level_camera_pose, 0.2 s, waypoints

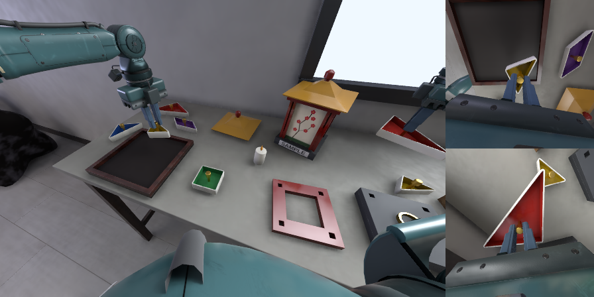R 563 246 376, 0 100 -1, -73 -1 -68, 14. L -214 254 406, 1 100 0, 56 -1 83, 14. Base. Head -10 42. Camera 1185, 0 67 74, 100 0 0
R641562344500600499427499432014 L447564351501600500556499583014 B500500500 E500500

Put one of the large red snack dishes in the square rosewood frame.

R641561344500600499427499432000 L438566351501600501527499596000
